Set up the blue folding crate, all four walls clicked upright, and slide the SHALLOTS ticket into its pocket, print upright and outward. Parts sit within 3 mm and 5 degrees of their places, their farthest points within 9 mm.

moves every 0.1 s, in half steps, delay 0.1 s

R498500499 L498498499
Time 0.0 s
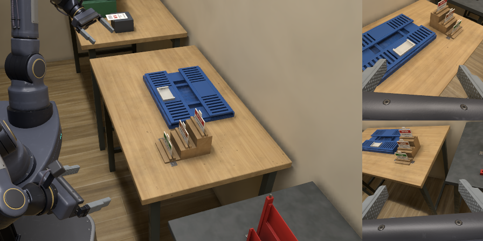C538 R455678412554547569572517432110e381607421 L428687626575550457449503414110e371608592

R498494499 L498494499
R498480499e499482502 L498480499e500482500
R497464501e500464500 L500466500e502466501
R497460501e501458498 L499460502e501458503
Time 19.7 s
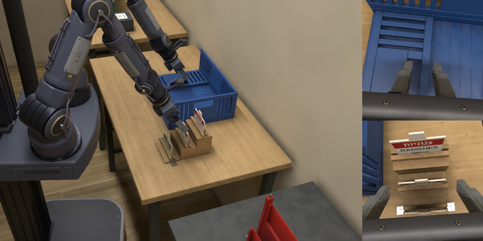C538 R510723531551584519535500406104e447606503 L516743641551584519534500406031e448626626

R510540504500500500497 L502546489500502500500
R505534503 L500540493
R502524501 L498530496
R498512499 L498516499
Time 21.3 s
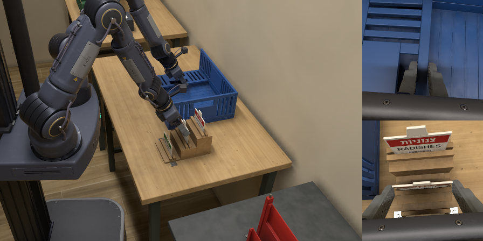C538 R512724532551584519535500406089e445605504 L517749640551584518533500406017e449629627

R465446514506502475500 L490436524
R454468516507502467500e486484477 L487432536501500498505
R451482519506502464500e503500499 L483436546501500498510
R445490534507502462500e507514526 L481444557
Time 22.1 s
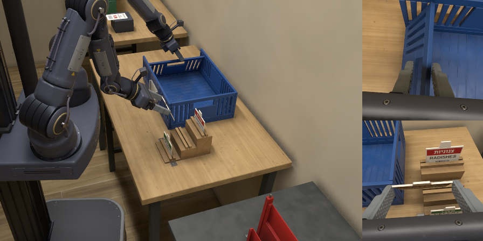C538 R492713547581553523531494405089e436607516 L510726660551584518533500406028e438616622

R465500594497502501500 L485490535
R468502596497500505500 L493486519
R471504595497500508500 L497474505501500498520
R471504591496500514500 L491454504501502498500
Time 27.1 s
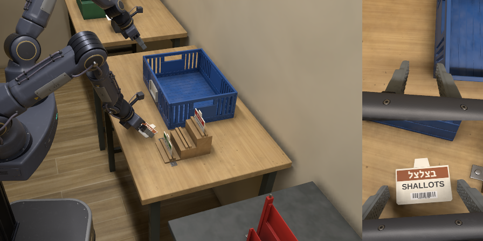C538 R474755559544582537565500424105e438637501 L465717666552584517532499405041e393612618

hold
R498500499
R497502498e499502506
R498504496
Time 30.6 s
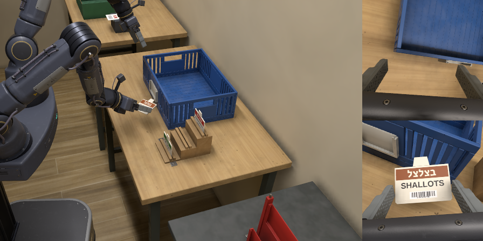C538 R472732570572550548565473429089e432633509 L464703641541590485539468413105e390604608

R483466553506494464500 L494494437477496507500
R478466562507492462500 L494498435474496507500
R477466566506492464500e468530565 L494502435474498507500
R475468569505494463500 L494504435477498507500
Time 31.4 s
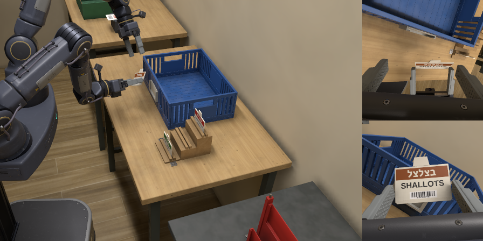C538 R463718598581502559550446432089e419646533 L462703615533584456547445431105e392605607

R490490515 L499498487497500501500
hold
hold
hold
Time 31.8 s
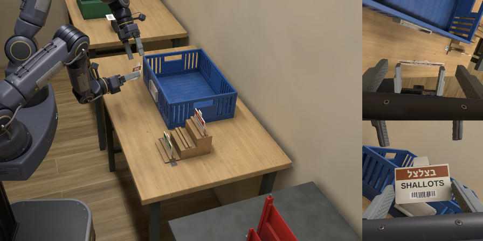C538 R461717602580497560548444433089e418647534 L462703613533583455547444432105e392605607

L497508493
L500518486
L499524478499500502500
L500526477501500503497
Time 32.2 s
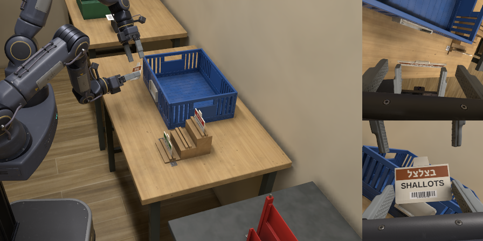C538 R461717602580497560548444433089e418647534 L463708610532583454548444432105e394605607

L498524480
L495518482
L495512485
L496506488
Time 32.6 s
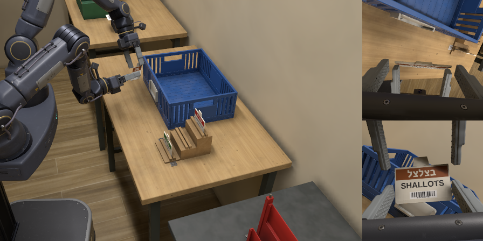C538 R461717602580497560548444433089e418647534 L462712607532583455548445432102e396606607

hold
hold
L498498499
L498498499500500500485
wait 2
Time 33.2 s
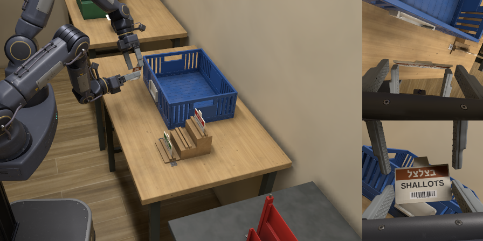C538 R461717602580497560548444433089e418647534 L462712607532583455548445432102e396606607

hold
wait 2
L498500499500500500497
L498500499500500500497
hold
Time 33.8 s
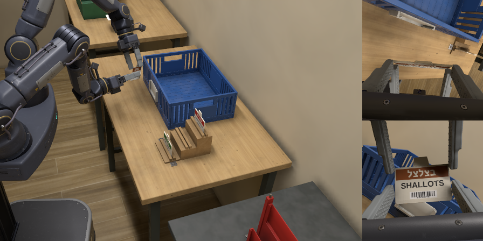C538 R461717602580497560548444433089e418647534 L462712607532583454548444432089e396606607

hold
R499496497501500498515
hold
hold
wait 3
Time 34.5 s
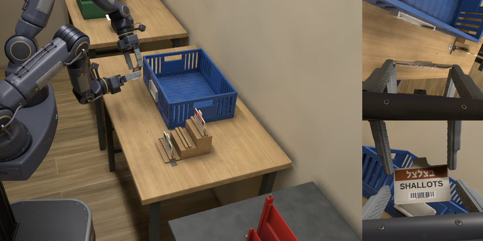C538 R462717602580497560548444433104e418647534 L462712607532583455548445432089e396607607

R490500494
R479500484e489496507
R465500473e488490504
R453500461499500502500
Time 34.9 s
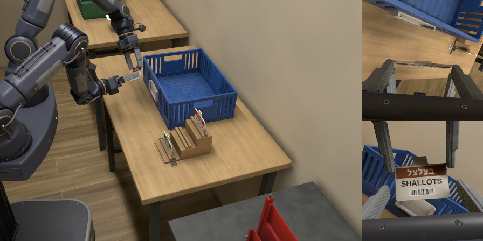C538 R456717598580497560548444433104e417646535 L462712607532583455548445432089e396607607

R465498443500502507500 L499496497504500498500
R492492422500504514500 L500496496508500495500
R515490408496504521503e531448444 L504498493516502493500
R530488403497506524500e533440429 L510498492524502492500
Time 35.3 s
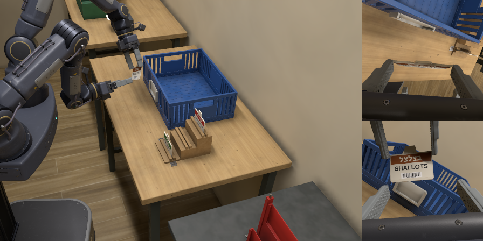C538 R455716583581506558552448433104e420639527 L463712606534585460546448428089e394605606

R537486400497506527505e531440418 L510498492529502488500
R536488405496506526500e525442412 L508500491529504488500
R530490422496504521500e516452422 L510498492529504488500
R522492443498504515500 L511498493532504487500
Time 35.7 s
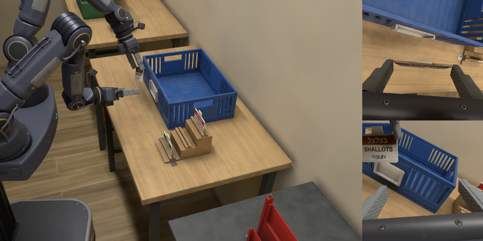C538 R463714563581523555559456432109e426626509 L466712605541589478540461417089e392602601

R511494467499502509500 L511498493532502487500
L511500493529502488500e508490460
L515504495529504488500e519494458
L518508497531504489500e527500460
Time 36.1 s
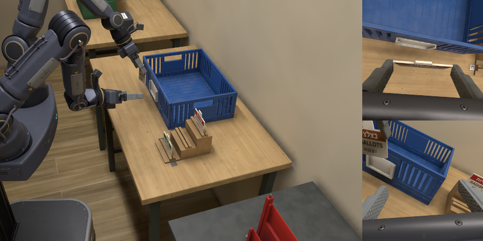C538 R465713559580526554560458432109e427623505 L469713604549587498535478409089e393600594

L517514499528502489500e530506471
L515520502520502491500
L510518504513502494500
L505508503
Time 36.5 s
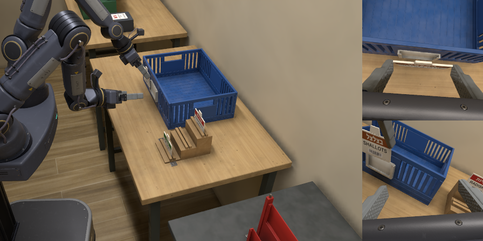C538 R465713559580526554560458431109e427623505 L472717605554584511532491406089e399602590

hold
hold
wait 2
L503498499
L504498500
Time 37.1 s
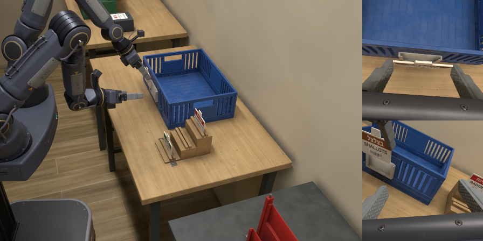C538 R465713559580526554560458431109e427623505 L473717605554583511532492406089e400602590

L506500501500498500500
L508500503
L509498501499500497500
L509498501
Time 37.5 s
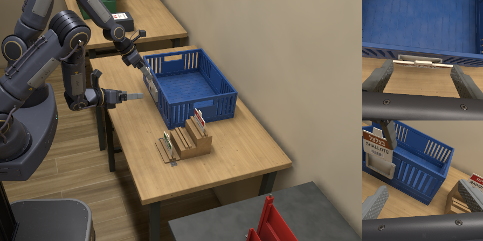C538 R465713559580526554560458431109e427623505 L475717606554583512533492406089e401603591

L510498504501500498500
L508500503
L507502500
L507502500
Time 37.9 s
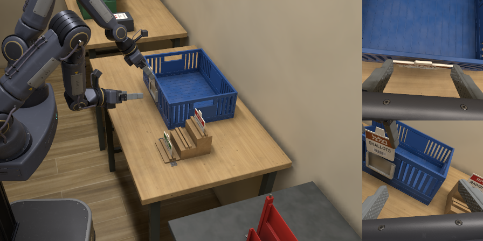C538 R465713559580526554560458431109e427623505 L477718607555583512533491406089e403604591

L504504500
L503506499
L501508498
L498510499
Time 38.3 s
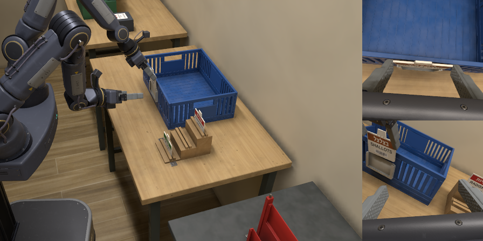C538 R465713559580526554560458431109e427623505 L479719607555583512533491406089e404605592

L496510500
L496508502
L497508501
L498508499503498499500
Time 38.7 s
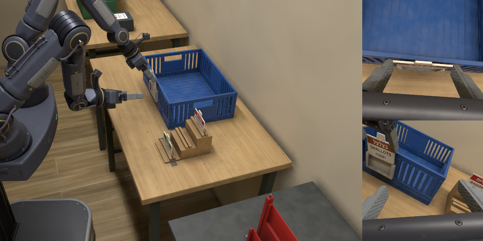C538 R465713559580526554560458431109e427623505 L478722607555583512533491406089e405607594

L498508499
L499508497504500500500
L499510497506500501500
L498510496506500501500
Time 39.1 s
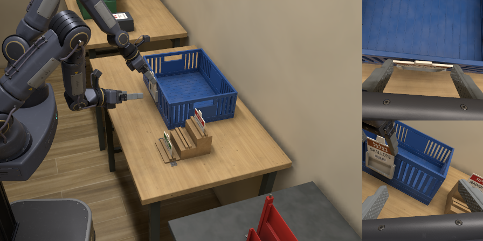C538 R465713559580526554560458431109e427623505 L479724607555583514533494406089e408608592

L498508496506500501500
L498508496506500501500
L499510497505500503500
L499510497503500502500
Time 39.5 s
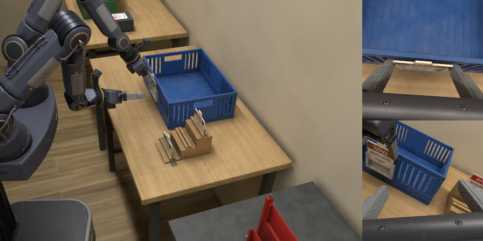C538 R465713559580526554560458431109e427623505 L479726607553583518534499406089e411609588

L499510497502500501500
L497508498
L498508499
L498510499499500502500e508508510
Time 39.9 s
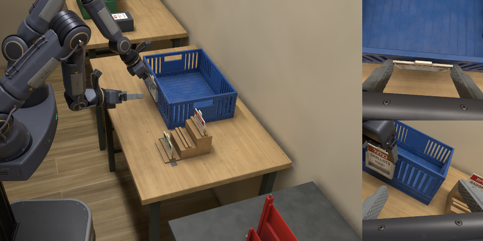C538 R465713559580526554560458431109e427623505 L479729607553583519533500406089e413610589

L498510499e508510510
L498510499e506508509
L498508499e506508509
L498506499e507508507
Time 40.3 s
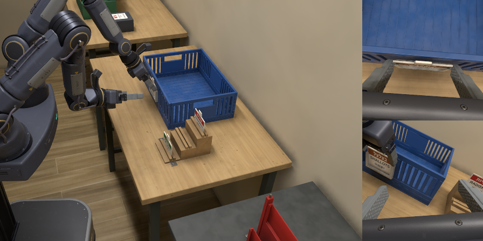C538 R465713559580526554560458431109e427623505 L479732607552583518533500406089e414612591

L498506499e507506504
Le506506501
L498500499
hold
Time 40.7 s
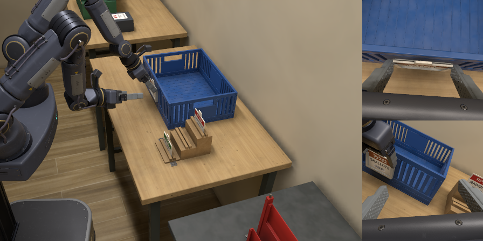C538 R465713559580526554560458431109e427623505 L479733607552583518533500406089e415613592

hold
L498500499502500501512
hold
hold
hold
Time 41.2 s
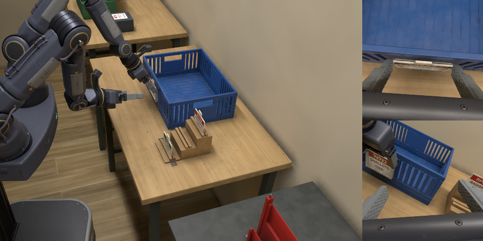C538 R465713559580526554560458431109e427623505 L479733607551584519533501406101e415613591

hold
hold
L493492496
L485482493
L473468490
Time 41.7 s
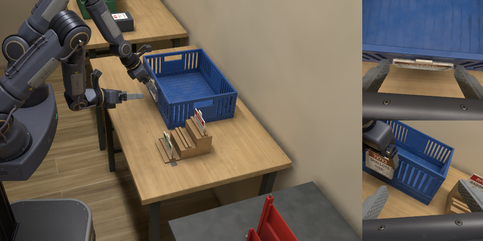C538 R465713559580526554560458431109e427623505 L478732606552584519533500406101e414611590

L462454485
L454444483500500500507
L451436481
L457444485500500500509
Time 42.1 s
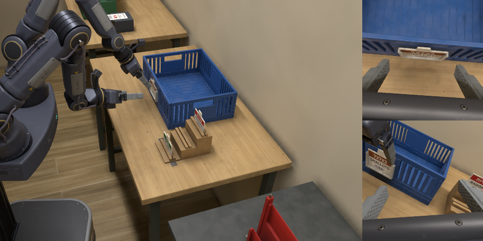C538 R465713559580526554560458431109e427623505 L470722603552584519533500406101e402602584

L470458488
L483478494
hold
L497498498
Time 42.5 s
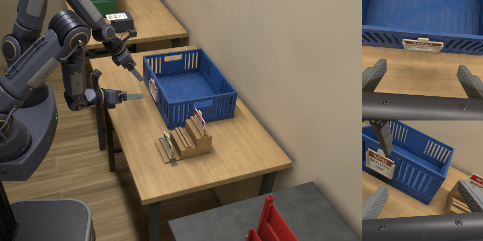C538 R465713559580526554560458431109e427623505 L464714601552584518533500406110e395598579

hold
hold
hold
hold
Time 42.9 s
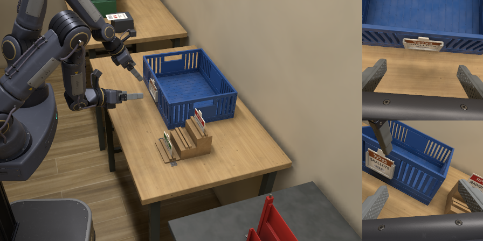C538 R465713559580526554560458431109e427623505 L464714601552584518533500406110e395598579

hold
L498498499
hold
hold
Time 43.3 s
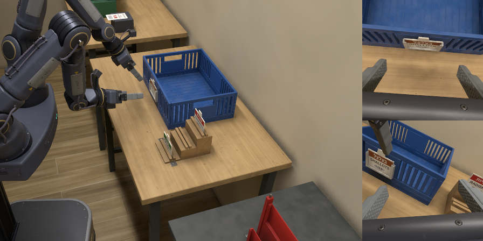C538 R465713559580526554560458431109e427623505 L464714601552584518533500406110e395598579

hold
